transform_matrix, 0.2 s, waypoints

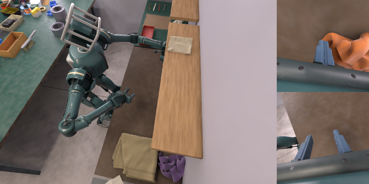R 372 -172 961, 26 72 -64, 94 -34 0, 50. L 603 304 824, 8 -1 -100, 34 94 2, 0. Base. Camera 531 -738 1929, -9 52 -85, 99 17 0
right matrix: 0.218 0.940 0.262 0.372 0.603 -0.341 0.721 -0.172 0.767 0.001 -0.641 0.961; gripper: 0.050
left matrix: -0.937 0.340 0.082 0.603 0.340 0.940 -0.009 0.304 -0.080 0.020 -0.997 0.824; gripper: 0.000
base: 0.000 0.000 0.000

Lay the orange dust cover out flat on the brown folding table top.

right matrix: 0.213 0.940 0.266 0.372 0.606 -0.341 0.719 -0.172 0.767 0.007 -0.642 0.961
left matrix: -0.961 0.271 0.052 0.608 0.272 0.962 0.005 0.301 -0.048 0.019 -0.999 0.819; gripper: 0.034
